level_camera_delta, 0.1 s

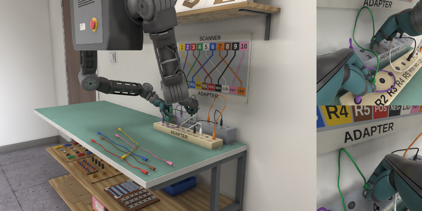R 189 340 1458, 13 82 56, 98 -1 -21, 0, tips 16 36 124, 16 56 126, 7 45 63, -10 44 56. L 54 377 1474, 12 76 -63, -97 -5 -24, 0, tips 16 -37 125, 17 -57 126, 6 -45 63, -10 -43 56. Base. Camera 444, 0 20 98, 100 0 0

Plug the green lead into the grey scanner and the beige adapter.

R499500500500500500500t501518493i503480492m500500500r500500500 L500501499500500500500t501481493i502518492m500500500r500500500 B500500500
